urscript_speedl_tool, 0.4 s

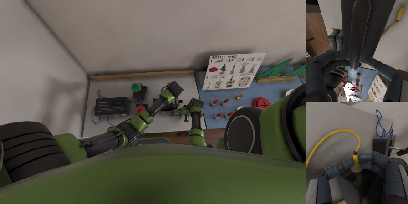R 148 944 265, -78 62 -7, -62 -78 -1, 11, tips 0 -14 127, 12 14 131, -12 14 130. L 161 828 343, 21 96 -17, -2 18 98, 40, tips 0 28 129, 12 -29 130, -12 -29 131. Base. Camera 984, 0 93 37, 100 0 0

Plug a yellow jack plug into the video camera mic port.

speedl(in_tool([0.004, 0.000, 0.002, 0.00, 0.00, 0.00]), a=5) # right
rq_move(213) # right
set_thumb([0.000, -0.006, 0.004]) # right
set_index([0.000, 0.003, 0.000]) # right
set_middle([0.000, 0.004, 0.000]) # right
speedl(in_tool([0.000, 0.000, 0.000, 0.00, 0.00, 0.00]), a=5) # left
rq_move(140) # left
set_thumb([0.000, 0.005, -0.001]) # left
set_index([0.000, 0.000, 0.000]) # left
set_middle([0.000, 0.000, 0.000]) # left
set_base([0.000, 0.000, 0.000])
